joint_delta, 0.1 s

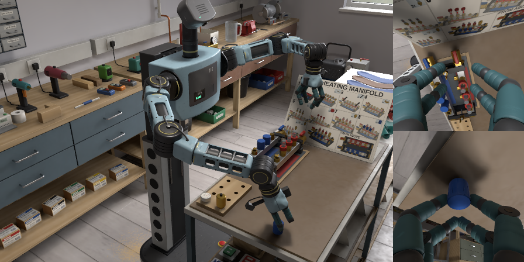R joints 74 46 -84 68 -88 61 63, 624 -272 54, 27 27 -93, -71 71 0, 25, tips 19 -20 130, 19 21 130, -19 4 125, -19 -6 126. L joints 106 62 -95 104 -80 97 28, 464 280 230, 0 0 -100, 97 -26 0, 37, tips 19 27 131, 19 -27 131, -19 -26 131, -19 27 131. Torso joints 738. Base. Camera 996 -1211 889, -54 71 -46, 80 60 -2

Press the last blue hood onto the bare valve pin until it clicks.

R535530497640470532614485t499526489i500459476m500479486r500521486 L500501500502500500500500i500500500m500500500r500500500 B500500500
